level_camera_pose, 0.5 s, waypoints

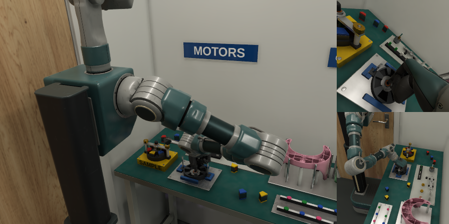R 76 712 990, 0 100 1, 43 -1 90, 0, tips 21 43 81, 18 43 123, 6 44 74, -10 40 66, -22 38 60. Base. Camera 737, -3 41 91, 100 7 0
R519678498500600501543499590000t500500500i500500500m500500500r500500500l500500500 B500500500

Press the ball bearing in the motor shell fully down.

R518678496499600498543502590000t500501500i498512503 B500500501
